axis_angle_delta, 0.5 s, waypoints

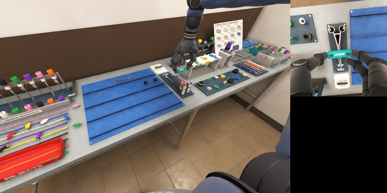R 717 -413 146, -1 1 -100, -5 100 1, 62, tips 0 -44 177, 15 47 178, -15 36 177. Base. Head -14 44. Camera 135 -27 538, 69 -17 -70, -24 -97 0

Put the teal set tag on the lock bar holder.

position: 18.4 3.7 -5.1; rotation: -0.18 -0.84 -0.50 0.9; gripper: 4.7; thumb: 0.0 0.9 -0.1; index: 0.0 -1.2 -0.1; middle: 0.0 0.0 0.0
head: 0.1 0.0
